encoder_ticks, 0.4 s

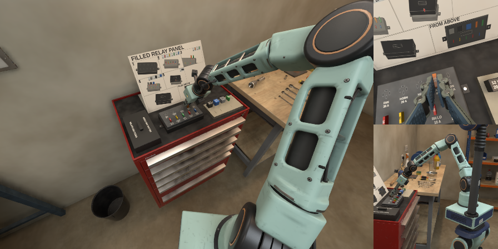R joints 26 41 52 109 115 -20 32, 607 195 75, 46 30 -84, 56 -83 1, 7. Torso joints 437. Camera -7 141 610, 65 6 -75, 9 -100 0
2341,2519,2639,3288,3360,1818,2414,7,437

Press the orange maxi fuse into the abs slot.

2360,2529,2667,3281,3388,1790,2382,22,436
